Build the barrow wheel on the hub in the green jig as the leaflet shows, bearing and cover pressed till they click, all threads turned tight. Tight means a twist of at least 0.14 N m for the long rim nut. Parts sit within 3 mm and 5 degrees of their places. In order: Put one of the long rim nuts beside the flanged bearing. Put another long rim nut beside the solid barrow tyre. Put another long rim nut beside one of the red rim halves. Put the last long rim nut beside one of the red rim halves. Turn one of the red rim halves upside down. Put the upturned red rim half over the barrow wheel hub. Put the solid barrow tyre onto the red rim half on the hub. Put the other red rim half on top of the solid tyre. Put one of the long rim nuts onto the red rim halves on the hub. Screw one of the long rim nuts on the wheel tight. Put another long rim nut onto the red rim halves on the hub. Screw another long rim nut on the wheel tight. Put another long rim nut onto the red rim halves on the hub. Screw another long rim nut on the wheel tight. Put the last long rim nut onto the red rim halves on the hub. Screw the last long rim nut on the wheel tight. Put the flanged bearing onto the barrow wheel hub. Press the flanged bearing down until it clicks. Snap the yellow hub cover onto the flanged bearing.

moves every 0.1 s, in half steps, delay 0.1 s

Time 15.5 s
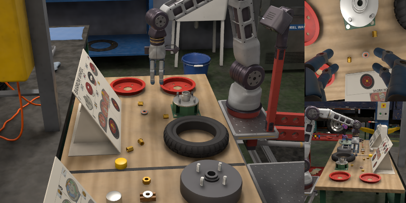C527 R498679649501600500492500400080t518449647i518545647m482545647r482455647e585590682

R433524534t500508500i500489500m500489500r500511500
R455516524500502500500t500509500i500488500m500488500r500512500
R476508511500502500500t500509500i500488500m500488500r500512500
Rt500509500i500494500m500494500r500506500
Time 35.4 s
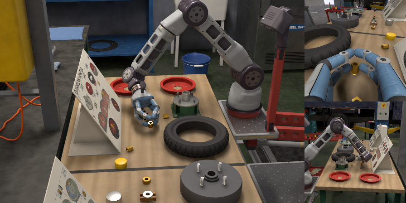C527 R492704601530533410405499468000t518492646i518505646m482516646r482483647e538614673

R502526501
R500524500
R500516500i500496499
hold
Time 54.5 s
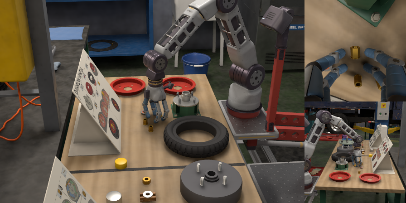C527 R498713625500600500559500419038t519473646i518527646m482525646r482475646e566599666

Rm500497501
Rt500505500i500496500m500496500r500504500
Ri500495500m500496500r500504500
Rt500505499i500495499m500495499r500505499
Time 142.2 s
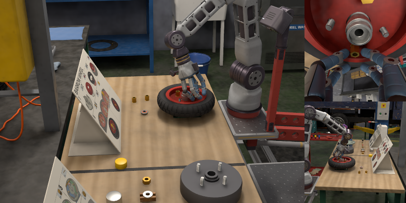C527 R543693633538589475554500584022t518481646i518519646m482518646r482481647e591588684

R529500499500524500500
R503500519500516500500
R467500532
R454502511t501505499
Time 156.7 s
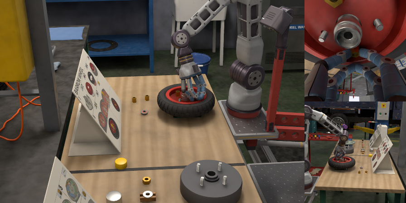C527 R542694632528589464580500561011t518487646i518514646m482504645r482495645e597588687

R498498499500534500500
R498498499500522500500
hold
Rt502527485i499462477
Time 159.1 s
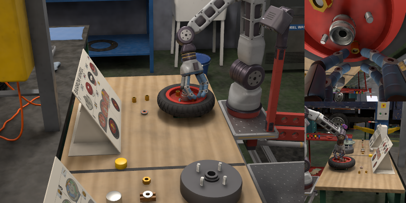C527 R541690632518589458591500541022t518481646i518519647m482519646r482481647e604587690

R442462543507468505500t500496500
R416480560508452506500i500503500
R402492571508442506500
R395502577507438505500
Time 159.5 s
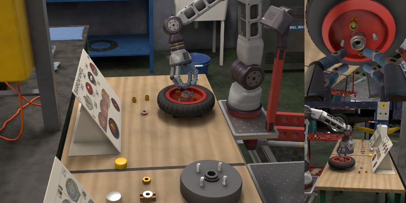C527 R528683642525591468577502563031t518477646i518523647m482523646r482477647e598587688

R397508578506436502500
R399520574504434500500
R402534571503434497500
R412552563501434494500
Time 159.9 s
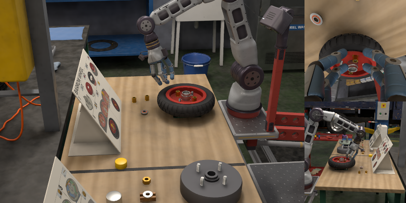C527 R509685657534592482545500589031t518477646i518523647m482524646r482477647e575592685

R425568553499436491500
R447572538499448491500
R466562524499462493500
R483536510499480497500
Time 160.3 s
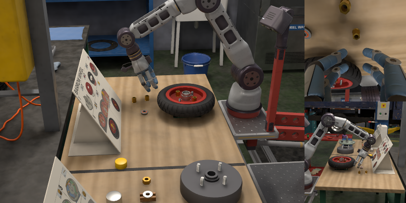C527 R493699669544590500500500600031t518477646i518523647m482524646r482477647e552602682

R495514502
R500500500500498500500
hold
hold
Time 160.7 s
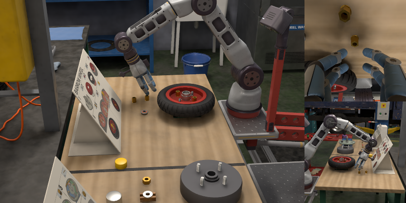C527 R492702670545589503494500600031t518477646i518523647m482524646r482477647e548605682

R500516500
R500532500502502501500
R500538500
R501532498
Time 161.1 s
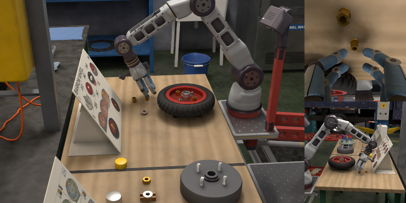C527 R492706670545589503494500600031t518477646i518523647m482524646r482477647e547606681

R500520500
hold
R500500500
Rt500501500i500498500m500499500r500502500
Rt500504500i500495500m500496500r500505500
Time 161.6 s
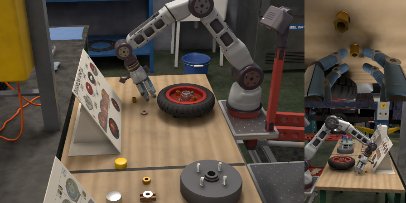C527 R492710670545589503494500600031t518477646i518523647m482524646r482477647e545607681

Ri500495500
Rt500504500i500495500m500496500r500505500
Rt500504500i500494500m500496500r500505500
Rt500504500i500495500m500496500r500505500
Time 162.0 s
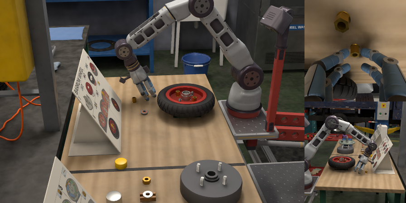C527 R492710670545589503494500600021t518481646i518518647m482520646r482482647e545607681

Rt500504500i500494500m500496500r500505500
Rt500504500i500494500m500496500r500505500
Rt500499500i500499499m500496500r500505500
Rt500499500i500500499m500496500r500505500
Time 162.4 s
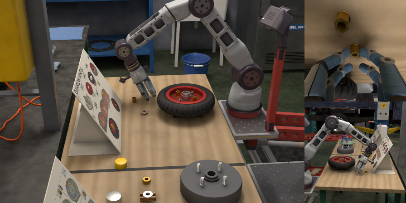C527 R492710670545589503494500600014t518484647i518514648m482516646r482487647e545607681

Rm500496500r500505500
Rm500495500r500505500
Rr500505500
Rm500495500
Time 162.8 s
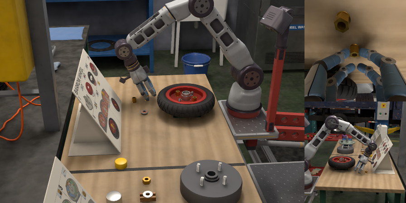C527 R492710670545589503494500600016t518483647i518515647m482511646r482493647e545607681

Rm500495500
Rm500495500
Rt500504499i500495498m500496498r500506497
Rt500509496i500488495m500489494r500513493
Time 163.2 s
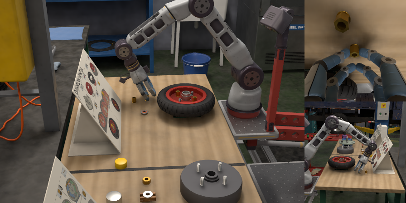C527 R492710670545589503494500600016t518483647i518515647m482508647r482494647e545607681

Rt500513494i500482492m500483490r500519489
Ri500482492r500519490
Rt500511496
hold
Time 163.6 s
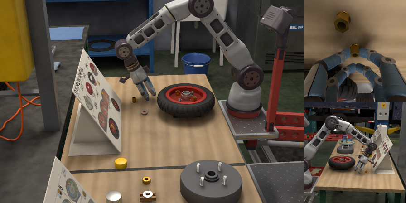C527 R492710670545589503494500600012t518486645i518513646m482506646r482496646e545607681

hold
R500480500
R503458499500496500500
R507442499499490502500
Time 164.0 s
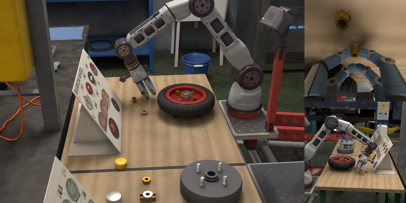C527 R492709670545589503494500600012t518485646i518513646m482507646r482496646e546607681

R513436495498480504500
R526416489498466506500
R541404485497452507500
R567412476498442506500
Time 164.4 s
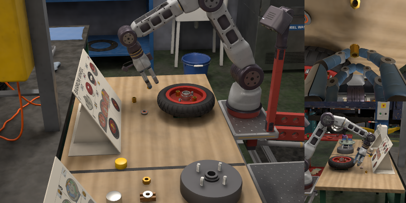C527 R496691669541591510475500597012t518485646i518513646m482507646r482496646e555601681

R590436469500438504500
R606464461502438501500
R616484458503440499500
R618500459506442496500
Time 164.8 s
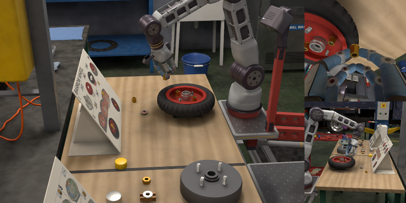C527 R515680662530592526435499576012t518485646i518513646m482507646r482496646e577592680

R612508461506446496500
R592522468505456493500
R569530477503468493500
R537538485502482494500
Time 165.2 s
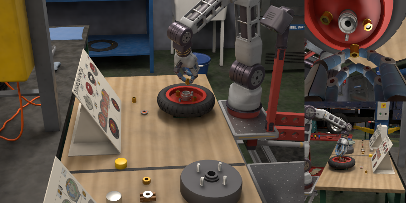C527 R535681655520590539413498550012t518485646i518513646m482507646r482496646e593588682

R516536494501492498500
R503524497
hold
hold
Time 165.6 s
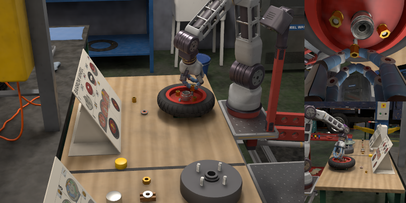C527 R540688653519589542409499542012t518485646i518513646m482507646r482496646e593588681

hold
R498506504
R498510506
R498514504
R500516500
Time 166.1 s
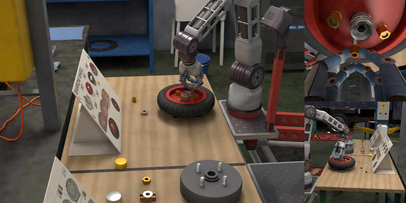C527 R540690654519589541409500542012t518485646i518513646m482507646r482496646e593589680

R500516500
R500514500
R500510500
hold
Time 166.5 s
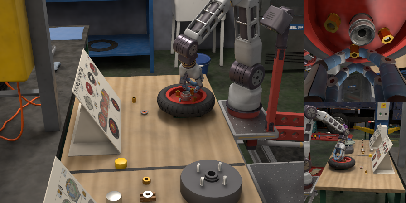C527 R540693654519589541409500542012t518485646i518513646m482507646r482496646e592589679

hold
Rt500509497i500487495m500488494r500514494
Rt500503499i500495498m500496498r500505498
Rt500499500i500501500m500501500r500499500
hold
Rt500499500
Rt500499500i500501500m500500499r500499500
Rt500497500i500503500m500502500r500497500
Rt500495500i500506500m500507500r500493500
Ri500505500m500509501r500490500
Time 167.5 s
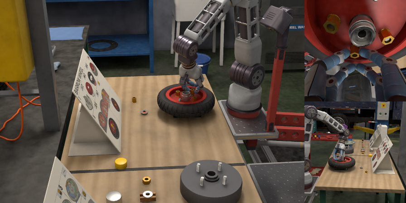C527 R540693654519589541409500542019t518482646i518517646m482510646r482493647e592589679

Rt500498500i500502500m500508500r500489500
Rt500501500i500499500m500505500
Rt500502500
Rt500502500
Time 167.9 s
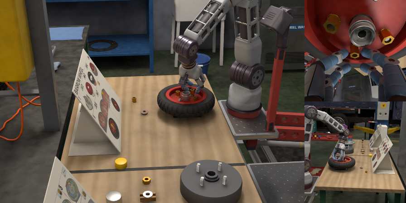C527 R540693654519589541409500542024t518479646i518519646m482518646r482482646e592589679

hold
hold
R502498501500516500500
R503498503500530500500
R503498519500536500500
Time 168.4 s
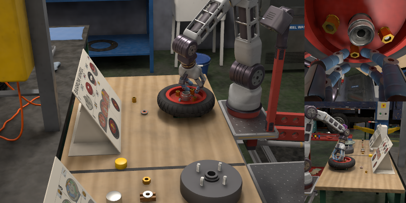C527 R540693654522589540413500549022t518481646i518519646m482519646r482481647e591589679

R501498529501536498500
R486500503500524500500
R470502468500508500500
R487500453t501505499
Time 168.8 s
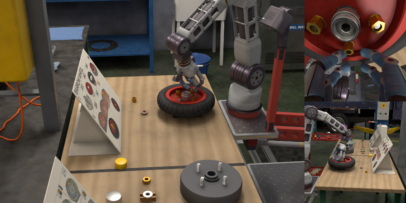C527 R539693656530589534424500566027t517476648i518518646m482519646r482481647e589589680

R519500465t501507498
R542500498
R540502533t500501500
R514500548t500499500i500497500
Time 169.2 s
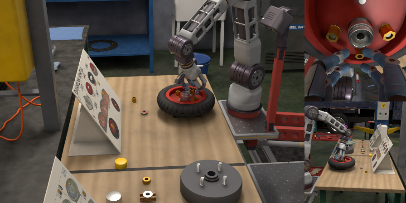C527 R542693652529589535424500565026t519482646i518524647m482519646r482481647e589589678

R478500536i500494499
R459502500t500498501i500498500
R460500466
R487500453
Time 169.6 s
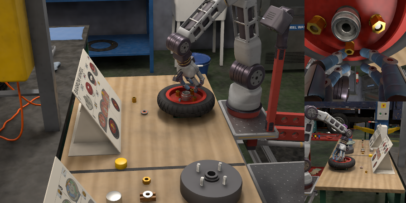C527 R539693656530589534424500565026t518476648i518518646m482519646r482481647e589589680

R519500465t500507498i500501500
R541500500t500503499
R540502534
R514500548t500499500
